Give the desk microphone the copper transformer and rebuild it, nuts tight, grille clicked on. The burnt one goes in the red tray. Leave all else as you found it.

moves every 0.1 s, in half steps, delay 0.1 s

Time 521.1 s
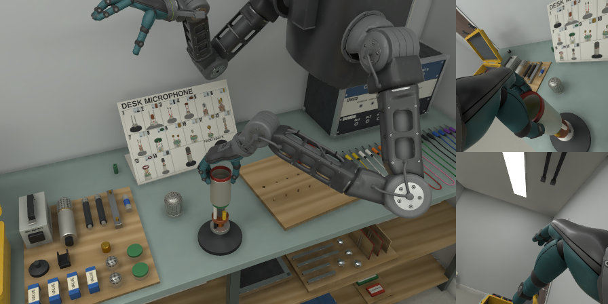C538 R439595478443557440441422481096t515488623i521606624m504606625r487607622e488656571 L499689458500600500596500473052t515487624i521419625m504419625r488426622e602658412

L500506500
L500508500
L500510500
L500510500
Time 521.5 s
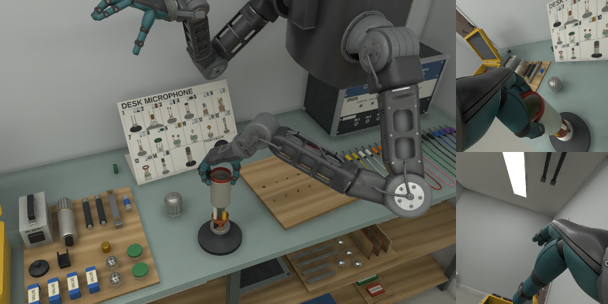C538 R439595478443557440441422481096t515488623i521606624m504606625r487607622e488656571 L499690457500600500596500473052t515487624i521419625m504419625r488426622e603658412

L500510500
L500510500
L500510500
L498510501
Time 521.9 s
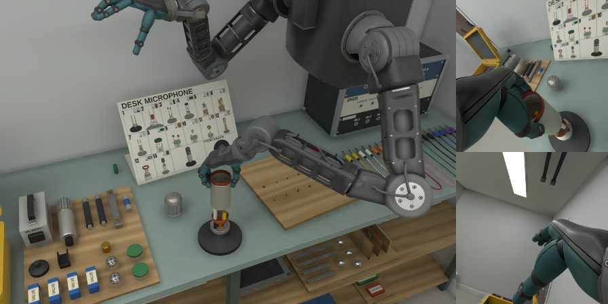C538 R439595478443557440441422481096t515488623i521606624m504606625r487607622e488656571 L499693457500600500596500473052t515487624i521419625m504419625r488426622e604658413

L500510500
L499510498
L499510498
L500510500
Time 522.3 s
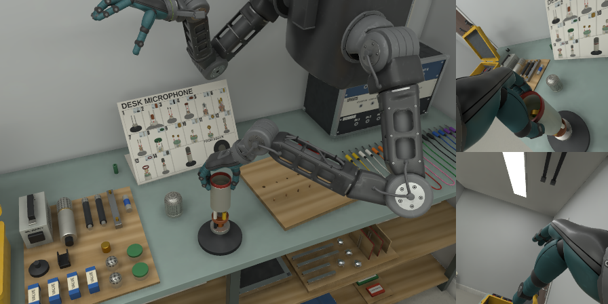C538 R439595478443557440441422481096t515488623i521606624m504606625r487607622e488656571 L499695457500600500596500473052t515487624i521419625m504419625r488426622e604659413

L501510502
L500510500
L497510499
L497510499
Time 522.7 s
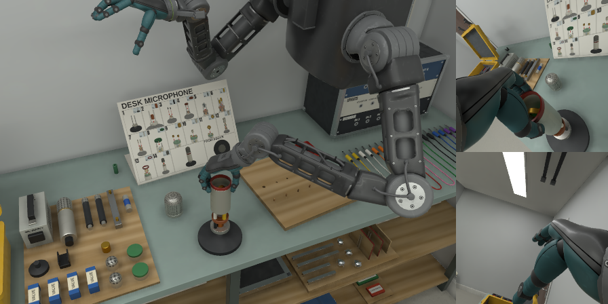C538 R439595478443557440441422481096t515488623i521606624m504606625r487607622e488656571 L499697457500600500596500473052t515487624i521419625m504419625r488426622e605659414

L500510500
L500510500
L500510500
L500510500
